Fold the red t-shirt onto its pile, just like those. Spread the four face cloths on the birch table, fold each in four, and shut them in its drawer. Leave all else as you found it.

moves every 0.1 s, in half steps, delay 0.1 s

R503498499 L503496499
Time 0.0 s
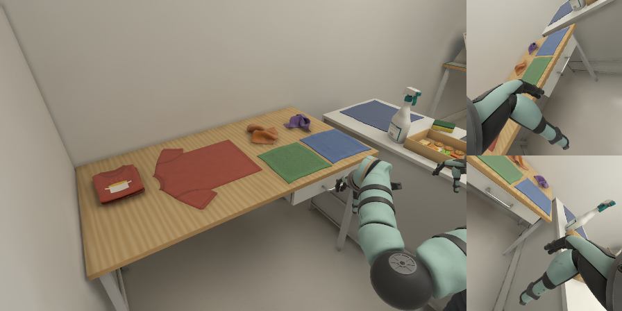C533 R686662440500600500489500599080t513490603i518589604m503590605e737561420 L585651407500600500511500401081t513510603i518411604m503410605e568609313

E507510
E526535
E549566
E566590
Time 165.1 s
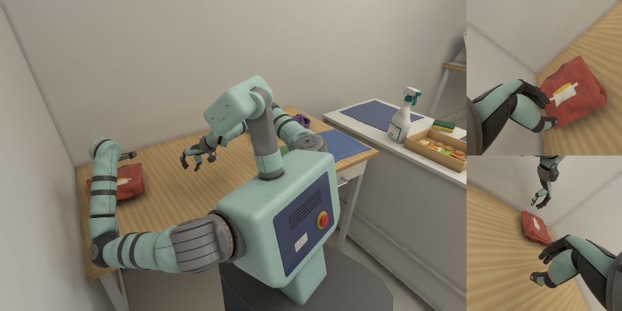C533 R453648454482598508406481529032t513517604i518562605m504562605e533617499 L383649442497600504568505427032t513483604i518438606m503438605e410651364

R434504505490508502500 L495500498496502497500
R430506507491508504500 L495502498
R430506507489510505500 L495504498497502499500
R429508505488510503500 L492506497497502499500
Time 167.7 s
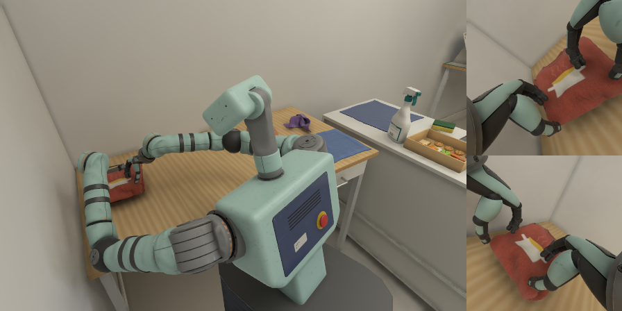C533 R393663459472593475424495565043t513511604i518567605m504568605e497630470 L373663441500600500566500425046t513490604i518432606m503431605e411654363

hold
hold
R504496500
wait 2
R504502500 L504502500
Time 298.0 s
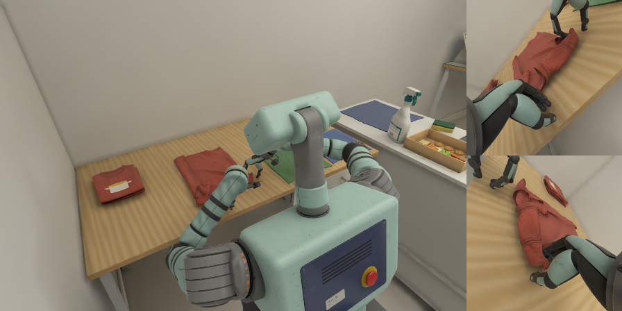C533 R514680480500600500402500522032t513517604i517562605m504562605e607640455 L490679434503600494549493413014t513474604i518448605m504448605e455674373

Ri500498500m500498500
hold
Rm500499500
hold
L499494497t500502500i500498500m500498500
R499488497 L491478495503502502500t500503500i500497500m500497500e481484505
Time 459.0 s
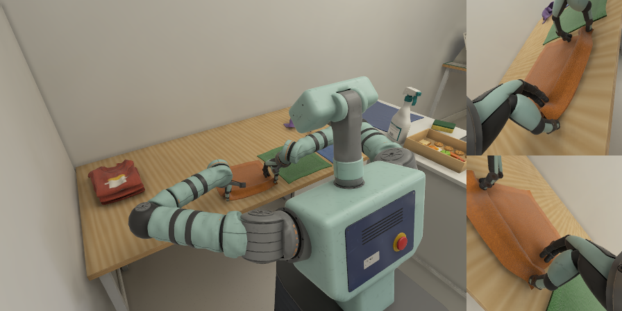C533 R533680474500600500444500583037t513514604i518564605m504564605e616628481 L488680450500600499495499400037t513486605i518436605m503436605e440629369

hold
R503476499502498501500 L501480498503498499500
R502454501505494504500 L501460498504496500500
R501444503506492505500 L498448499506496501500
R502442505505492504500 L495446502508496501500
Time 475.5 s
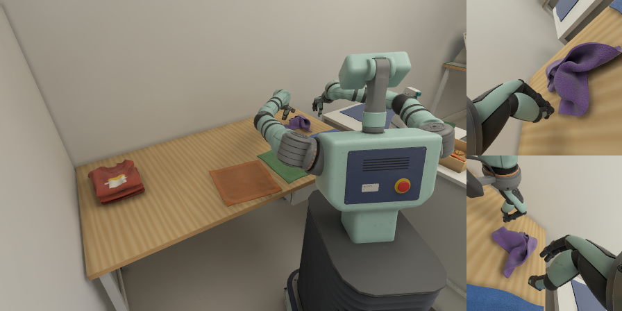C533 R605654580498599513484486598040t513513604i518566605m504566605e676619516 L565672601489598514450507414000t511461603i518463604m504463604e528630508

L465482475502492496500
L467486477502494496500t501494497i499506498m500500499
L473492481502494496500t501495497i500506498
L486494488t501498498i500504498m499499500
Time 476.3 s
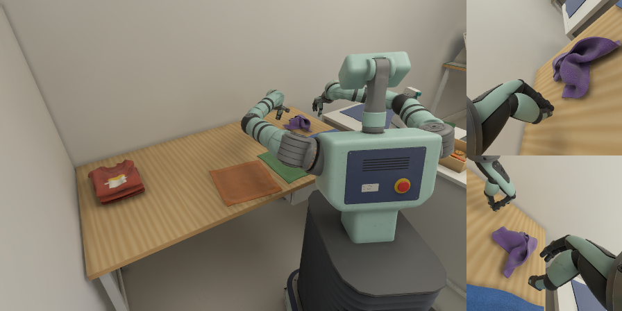C533 R605654580498599513484486598040t513513604i518566605m504566605e676619516 L556669596491598515456510411000t511463603i519458605m503460605e515630503

Li500501500
L502498498498496498500t500502500i501499500m499497501
L506498500496488494500t500510501i502490502m499490502
L512496502494480490500t500521501i501481502m499480502
L514496504492476488500t500522501i501478501m500479501
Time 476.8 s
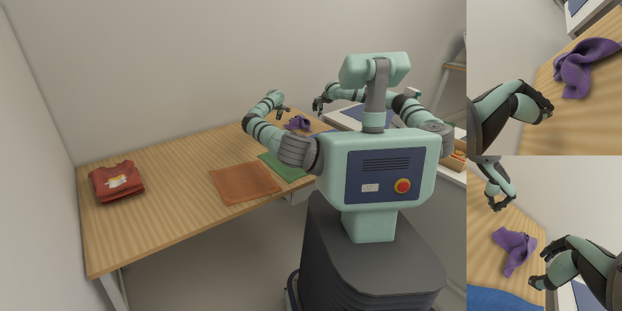C533 R605654580498599513484486598040t513513604i518566605m504566605e676619516 L557669596493599513460509409000t511465603i520457606m502456606e516630504

L514498506492472488500i499484499m501487499
L516498503494472486500t500508500i498492498m501492499
L516500503494474486500t501503500
L516502503496474488500m501498500
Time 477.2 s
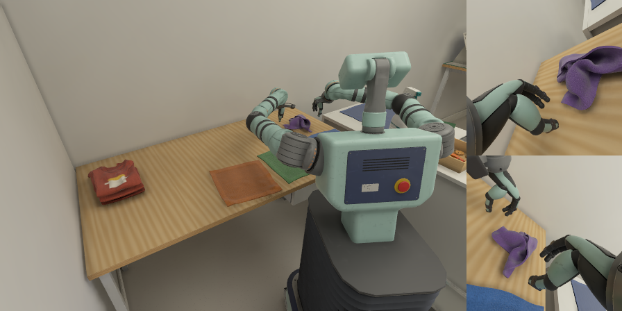C533 R605654580498599513484486598040t513513604i518566605m504566605e676619516 L560669597501600506480506402036t511485604i519436606m502438606e520629506

L518502503498478488500t501500500
L520502501498482490500i499501500
L518504501498486494500t501499500e526496509
L518506501500492496500
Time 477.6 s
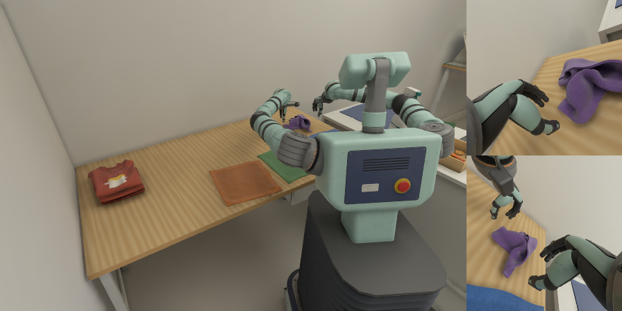C533 R605654580498599513484486598040t513513604i518566605m504566605e676619516 L564670599509600504498504400039t512486604i518435605m503435606e525630507

L518508501500496496500
L518516501500498498500
L518522499
L512524498
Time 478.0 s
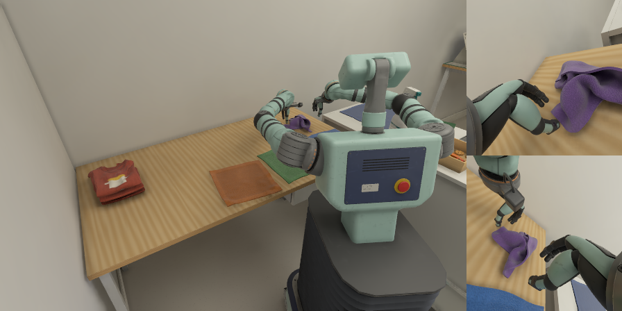C533 R605654580498599513484486598040t513513604i518566605m504566605e676619516 L568674600512599504502503400037t513486604i517436605m503435606e529630508

L508522498
L504520498
L502514496
hold
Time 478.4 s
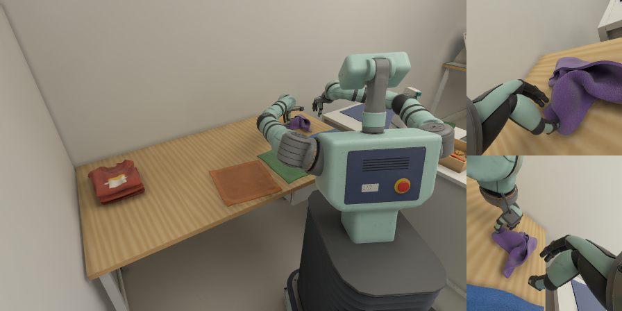C533 R605654580498599513484486598040t513513604i518566605m504566605e676619516 L570679600511599504502503400037t513486604i517436605m503435606e532633509

hold
L500496496
hold
L500498496
L500500496
L502502496
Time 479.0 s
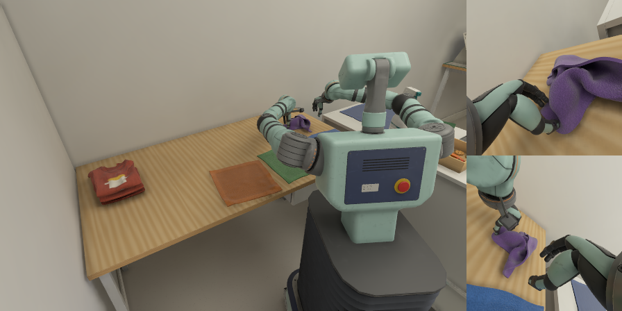C533 R605654580498599513484486598040t513513604i518566605m504566605e676619516 L570681600511599504502504400037t513486604i517436605m503435606e532633508

L502502496
L500502496
L500504496
L502504496
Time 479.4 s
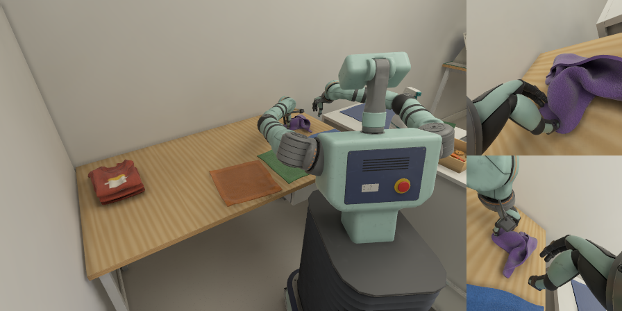C533 R605654580498599513484486598040t513513604i518566605m504566605e676619516 L571682600511599504502504400037t513486604i517436605m503436606e532634508

L502504496
hold
L500504496m500500499
Lt500500501
hold
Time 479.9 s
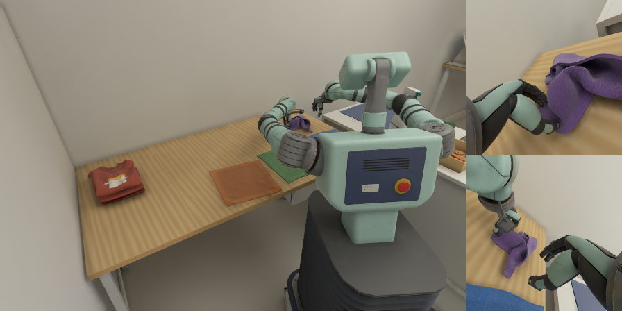C533 R605654580498599513484486598040t513513604i518566605m504566605e676619516 L571682600511599504502504400037t513486604i517436605m503436605e533634508

hold
Lt500496500i500505500m500504501
Lt500495500
Lt500494500i500505500
L502502496i500506500m500505500
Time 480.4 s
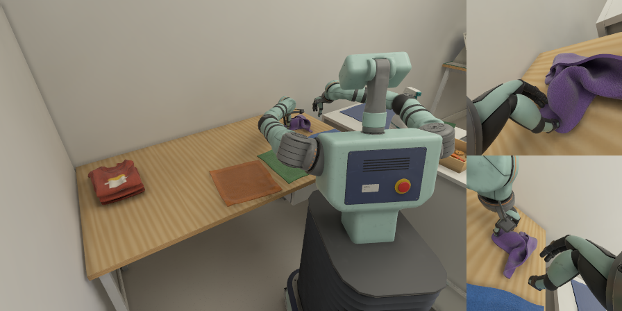C533 R605654580498599513484486598040t513513604i518566605m504566605e676619516 L571682600511599504502503400033t513484605i517440605m503438605e533634508

Lt500494500i500506500m500505500
Lt500494500i500506500m500505500
Lt500494500i500506500m500505500
Lt500494500i500506500m500505500
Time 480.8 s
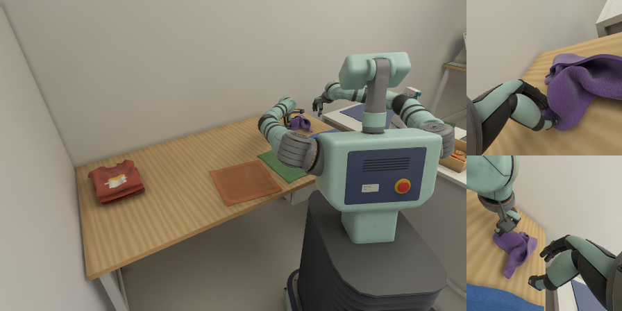C533 R605654580498599513484486598040t513513604i518566605m504566605e676619516 L571682600511599504502503400022t513479605i517446606m503443605e533634509

Lt500494500i500506500m500505500
Lt500493499i500506499m500505500
Lt499493499i500507499m500505500
Lt499493499i500506500m500505500
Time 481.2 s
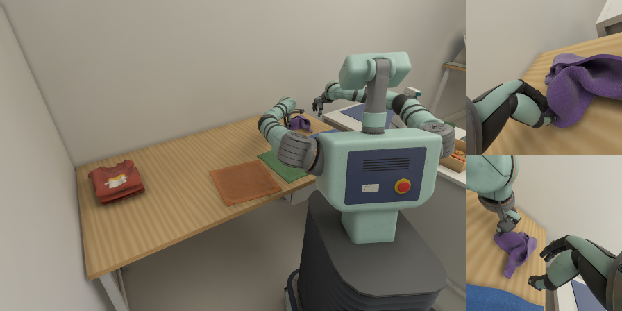C533 R605654580498599513484486598040t513513604i518566605m504566605e676619516 L571682600511599504502504400010t513474605i517453605m503449605e533634508

Li500505500m500505500
Lt500494500i500506499m500505500
Lt500498500i500506498m500504500
Lt501485495i499510496m500505498
Lt502472488i498519491m501510495
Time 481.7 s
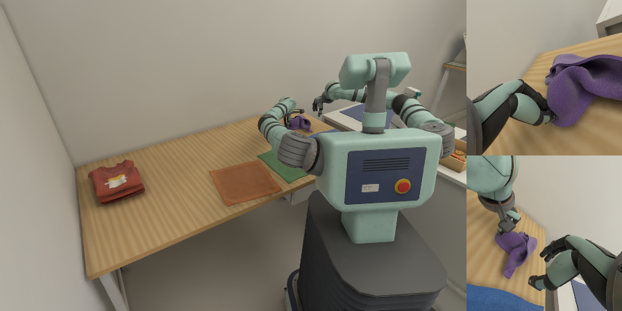C533 R605654580498599513484486598040t513513604i518566605m504566605e676619516 L571682600511599504502504400005t513472606i518457606m503452606e533634508

Lt504462480i497525486m501514493
L498502496i497525486m501511494
hold
Lt504464480m500509495
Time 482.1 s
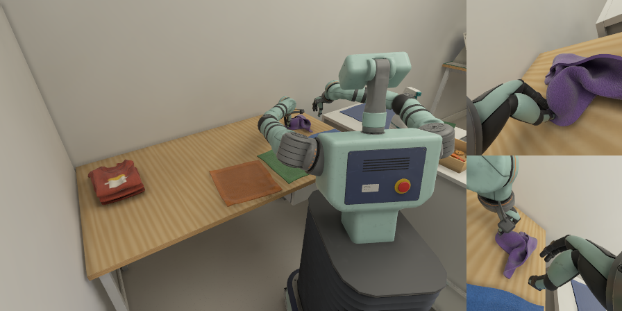C533 R605654580498599513484486598040t513513604i518566605m504566605e676619516 L571682600512599504502504400000t514470605i518457606m505457604e533634508

L500504496
hold
hold
Li496526485
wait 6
L500502496
hold
hold
L500490496
L498478496
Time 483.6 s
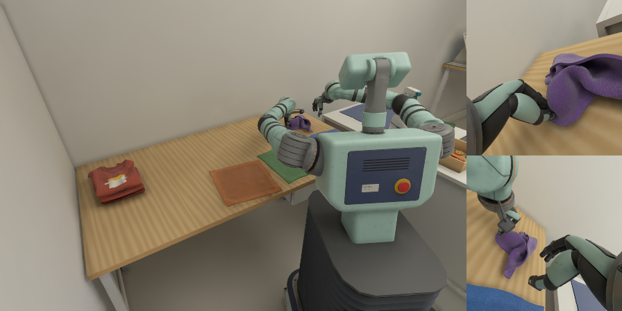C533 R605654580498599513484486598040t513513604i518566605m504566605e676619516 L571682600511599504502504400000t514470605i518457606m506457604e532634508

L494468494
L492460492
L488460488502498502500
L482462487504496502500
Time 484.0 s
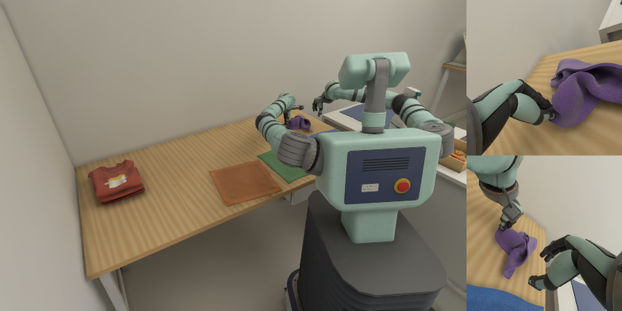C533 R605654580498599513484486598040t513513604i518566605m504566605e676619516 L569675600511599504503504400000t514470605i518457606m506457604e530632508

L478468485506494502500
L474472485506492504500
L476476485506492504500
L480480487506494504500
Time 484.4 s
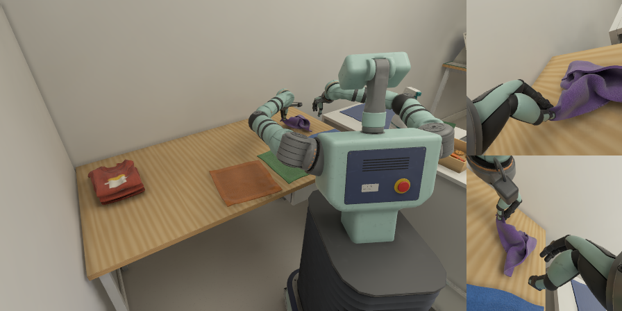C533 R605654580498599513484486598040t513513604i518566605m504566605e676619516 L564669597508599509508509401000t514470605i518457606m506457604e522629507

L488488490
L496494494
hold
hold
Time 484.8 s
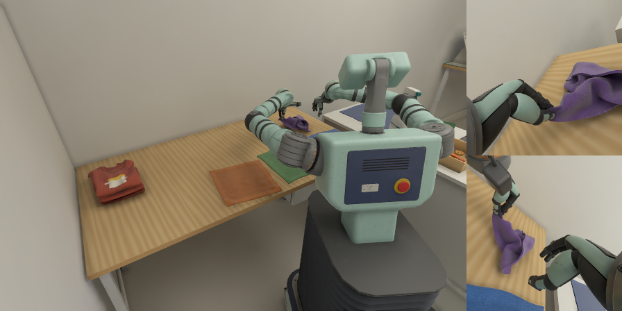C533 R605654580498599513484486598040t513513604i518566605m504566605e676619516 L561668596507599511509511401000t514469605i518457606m506457604e519628505

R496498496 L492494492502498500500
R492498492500498500500 L482490489502498502500
R488496490 L474488485
R488496490500498500500 L469486483502500502500
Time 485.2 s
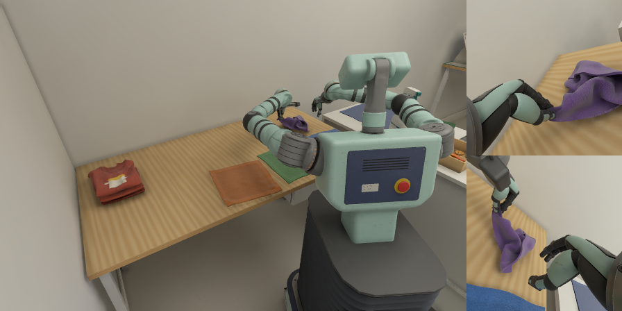C533 R604654580498599513483487598040t513513604i518566605m504566605e676619516 L558667595506599512510512401000t514469605i518457606m506457604e516628504

R488498490500498500500 L467486481
R486500490500498500500 L465486481500498502500e474490485
R484500491500496500500 L461486481502498504500
R482498489 L459484479502498504500
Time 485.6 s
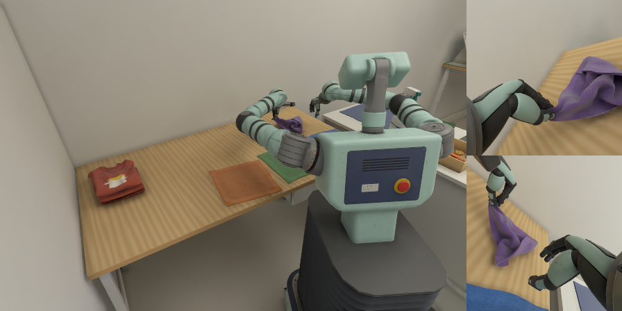C533 R600655578498599513481487597040t513513604i518566605m504566605e674619516 L551664591504599514511513401000t514469605i518457606m506457604e509627501

R482498489502498500500 L459484477
R484498491502496500500 L459482477502498504500
R484498489 L459484479
R484498489500498502500 L461484479500500504500
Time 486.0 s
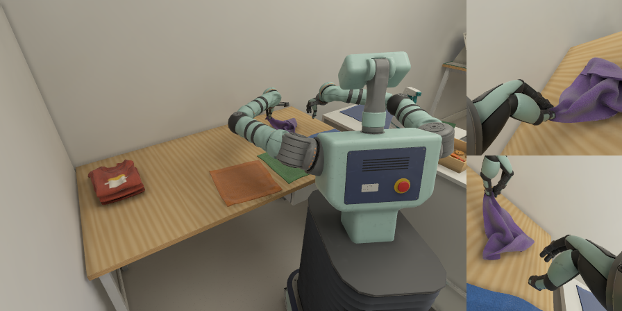C533 R596655576497599514479486597040t513513604i518566605m504566605e671620517 L541661587501599516512515402000t514469605i518457606m506457604e501625496

R484498491500498500500 L461484479502498504500
R486498490500496500500 L463484481
R486498490 L467486483500498502500
R488498490 L472486485
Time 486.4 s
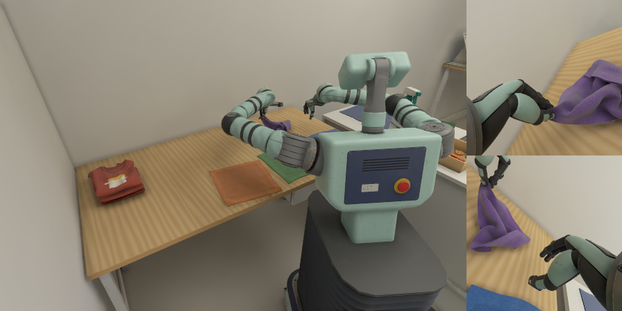C533 R592655575497599514476486596040t513513604i518566605m504566605e669620517 L532658583499599517513517402000t514469605i519457606m506457604e495623491

R490498492500498500500 L474488485502500504500
R492498492 L480490487
L490492492
hold
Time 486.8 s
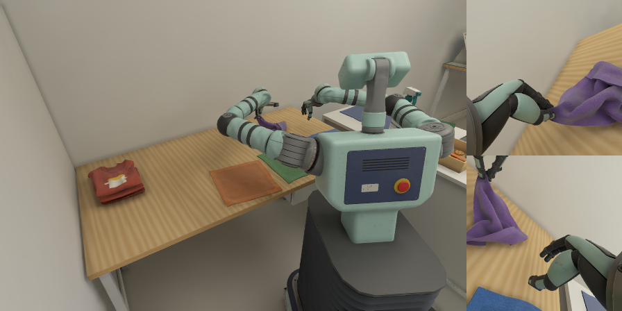C533 R589656573497599514475486596040t513513604i518566605m504566605e667620517 L527657581498598518513518402000t514469605i519457606m506457604e491621487

hold
hold
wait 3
R504496498 L504496498
hold
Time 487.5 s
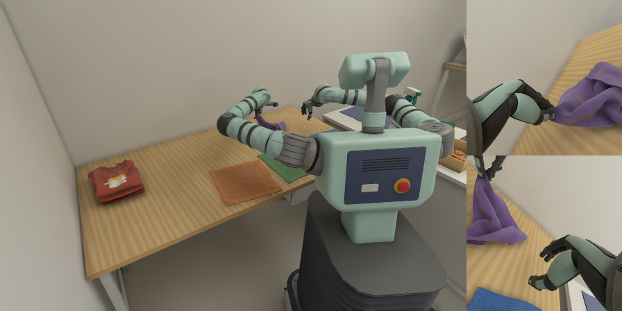C533 R589656573497599514475486596040t513513604i518566605m504566605e667620517 L526657581498598518513518402000t514469605i519457606m506457604e491621486

hold
R502496496
hold
L504486498502500500500
L510472500506500500500
L514460500510500502500
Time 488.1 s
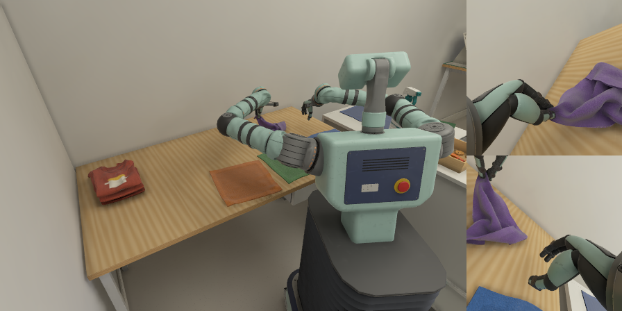C533 R590655573497599514475486596040t513513604i518566605m504566605e667620517 L527656581498598518513518402000t514469605i519457606m506457604e491621486

L516450499514500504500
L516444499514500502500e504482504
L516438499516500501500
L514434498518500501500
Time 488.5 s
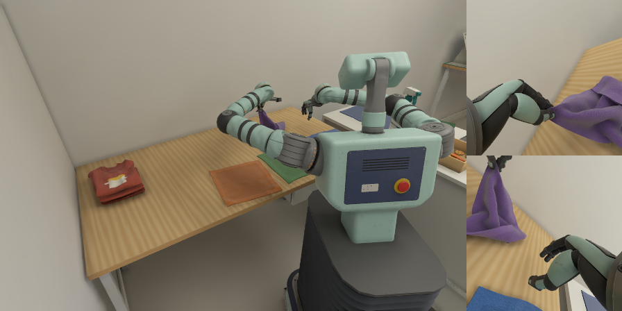C533 R590655573497599514475486596040t513513604i518566605m504566605e667620517 L530646582497596527512527405000t514469605i519457606m506457604e491618486

L510432496520500503500
L508428494520500503500
L506426492520500503500
L504428490522500503500
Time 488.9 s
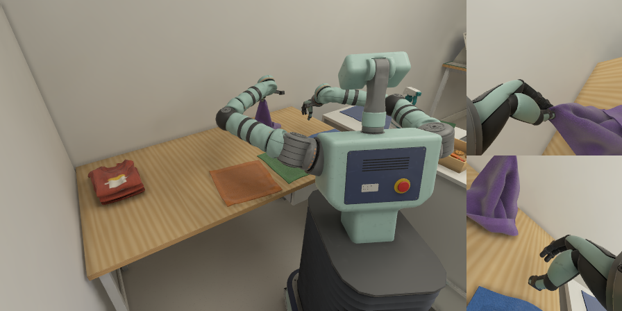C533 R590655573497599514475486596040t513513604i518566605m504566605e667620517 L532631582495591541512541410000t514469605i519457606m506457604e490614485

L506428490522500501500
L506430492522500501500
L504432492522500503500
L504438492520500503500e500488498
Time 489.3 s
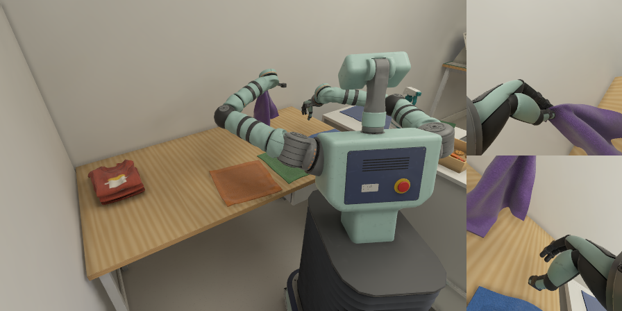C533 R590655573497599514475486596040t513513604i518566605m504566605e667620517 L532616581493583555511556418000t514469605i519457606m506457604e489611483

L506442492518500503500e502488500
L506448492518500503500e502492500
L504454494516500501500
L502466494510500502500
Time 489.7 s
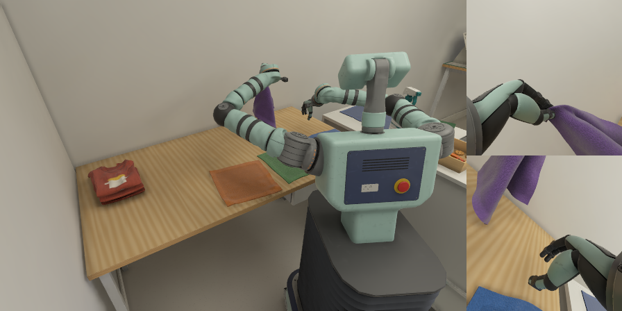C533 R590655573497599514475486596040t513513604i518566605m504566605e667620517 L533603580491574567510567427000t514469605i519457606m506457604e488608482

hold
L502494498502500500500
hold
hold
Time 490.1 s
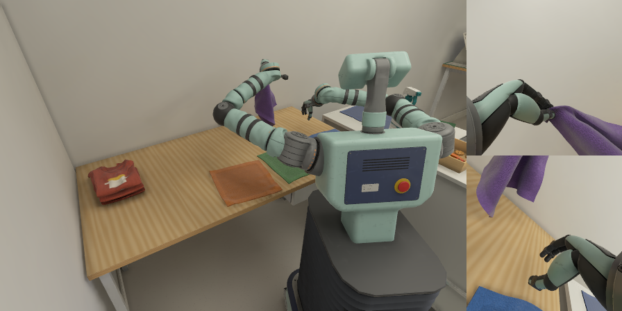C533 R590656573497599514475486596040t513513604i518566605m504566605e667620517 L533599580491571570509571430000t514469605i519457606m506457604e488608482

E505496
E526482
E553463
E572449
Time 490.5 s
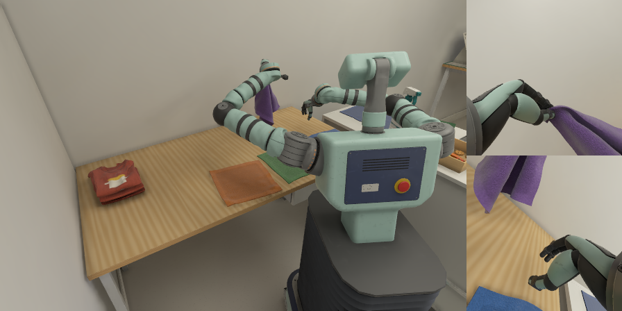C533 R590655573497599514475486596040t513513604i518566605m504566605e667620517 L533599580491571570510571430000t514469605i519457606m506457604e488608482

E571450
E548466
hold
hold
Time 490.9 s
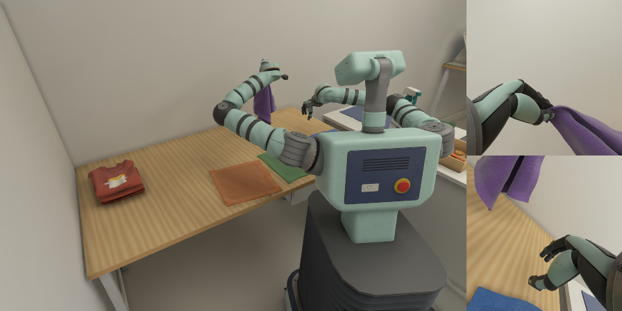C533 R590655573497599514475486596040t513513604i518566605m504566605e667620517 L533599580491571570510571430000t514469605i519457606m506457604e488608482

hold
hold
hold
hold
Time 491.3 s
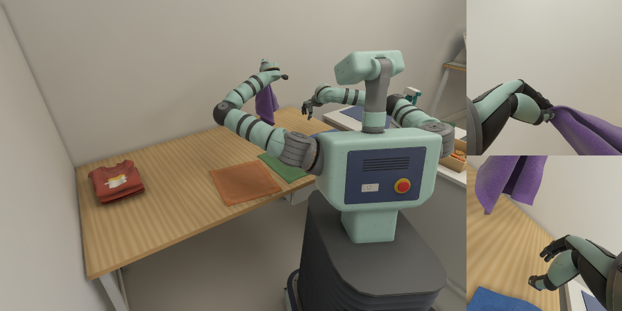C533 R590655573497599514475486596040t513513604i518566605m504566605e667620517 L533599580491571570510571430000t514469605i519457606m506457604e488608482

hold
hold
hold
hold
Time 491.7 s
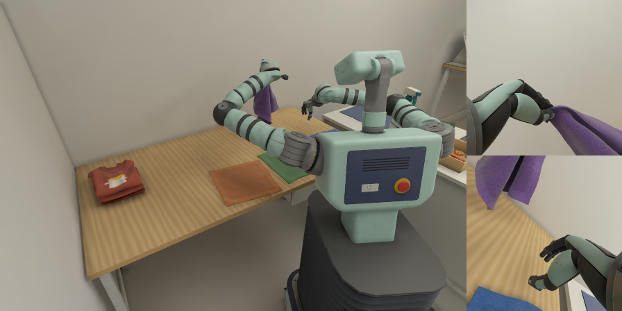C533 R590655573497599514475486596040t513513604i518566605m504566605e667620517 L533599580491571570510571430000t514469605i519457606m506457604e488608482

hold
hold
hold
hold
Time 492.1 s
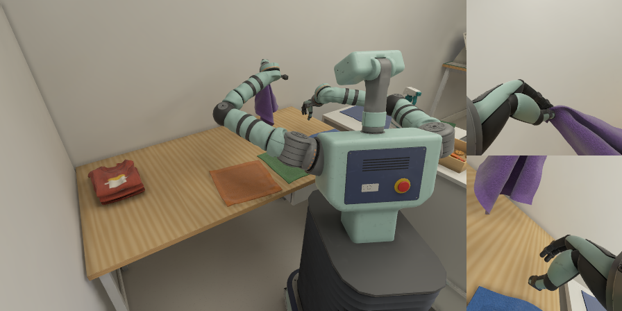C533 R590655573497599514475486596040t513513604i518566605m504566605e667620517 L533599580491571570510571430000t514469605i519457606m506457604e488608482

hold
hold
hold
hold
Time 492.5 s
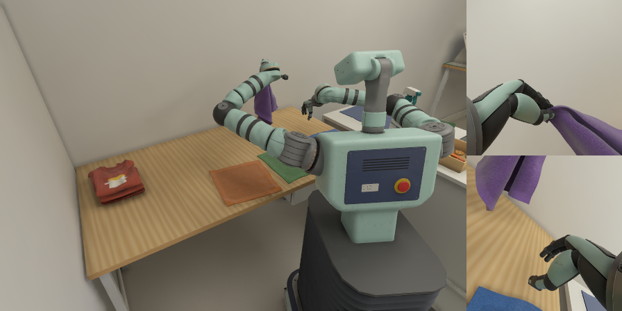C533 R590655573497599514475486596040t513513604i518566605m504566605e667620517 L533599580491571570510571430000t514469605i519457606m506457604e488608482

hold
hold
hold
hold
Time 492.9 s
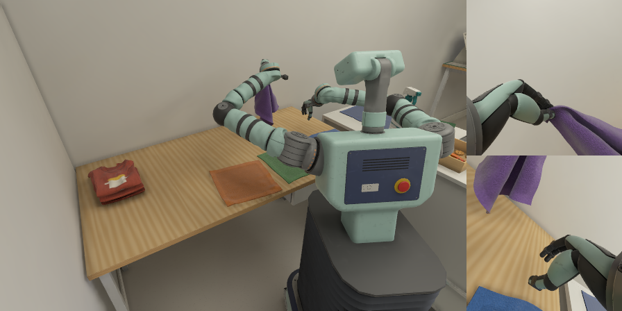C533 R590655573497599514475486596040t513513604i518566605m504566605e667620517 L533599580491571570510571430000t514469605i519457606m506457604e488608482

hold
hold
hold
hold
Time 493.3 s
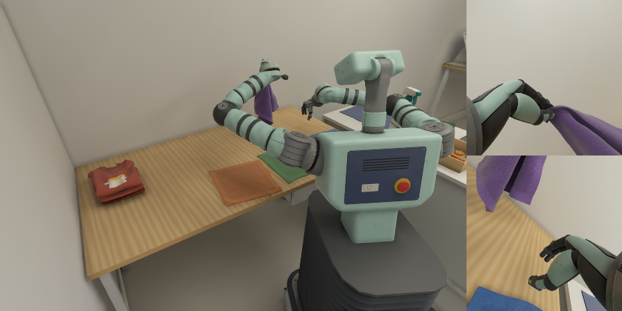C533 R590655573497599514475486596040t513513604i518566605m504566605e667620517 L533599580491571570510571430000t514469605i519457606m506457604e488608482

hold
hold
hold
hold
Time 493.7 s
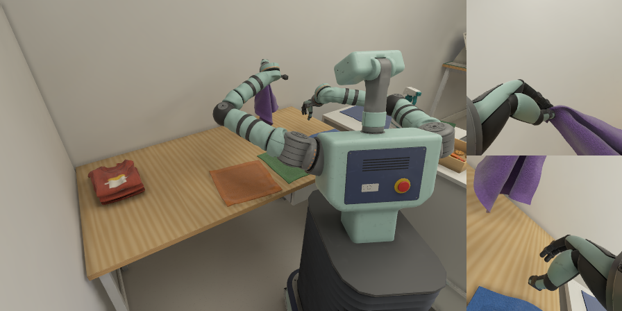C533 R590655573497599514475486596040t513513604i518566605m504566605e667620517 L533599580491571570510571430000t514469605i519457606m506457604e488608482

hold
hold
hold
hold
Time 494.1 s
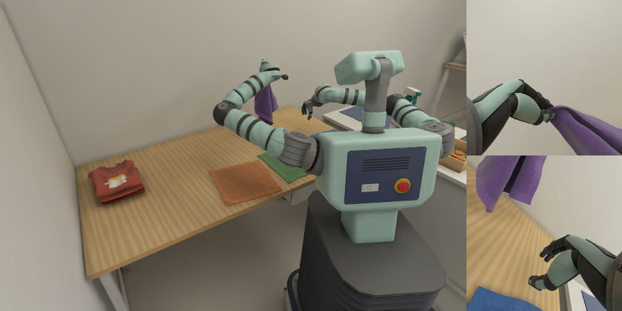C533 R590655573497599514475486596040t513513604i518566605m504566605e667620517 L533599580491571570510571430000t514469605i519457606m506457604e488608482

hold
hold
hold
hold
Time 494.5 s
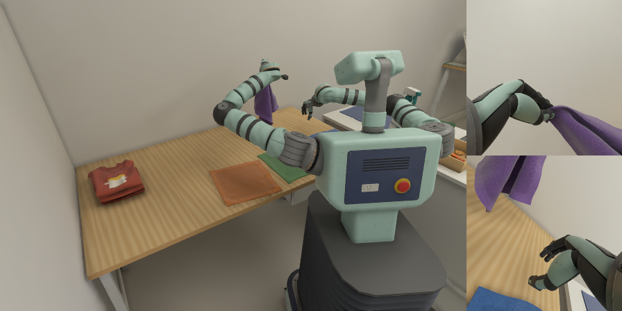C533 R590655573497599514475486596040t513513604i518566605m504566605e667620517 L533599580491571570510571430000t514469605i519457606m506457604e488608482

hold
R508488494498498506500t500497500i500503500m500503500 L509494492500502500500
R511478491495496511500 L515492486500504500500
R514474490493496515500 L519488479500506500500
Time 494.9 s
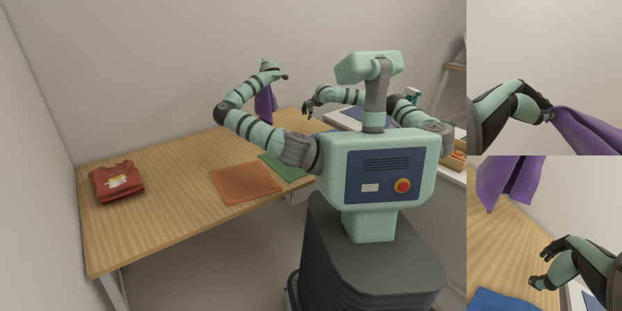C533 R590655573495599513475486596041t513513604i518566606m504566605e668620517 L533599579491571570509571430000t514469605i519457606m506457604e488608482

R516472488493496517500 L520486477502508501500
R519468487492496519500 L520486475500510500500
R519466487492496519500 L523486474500510500500
R519464485490496520500 L525484472500510500500
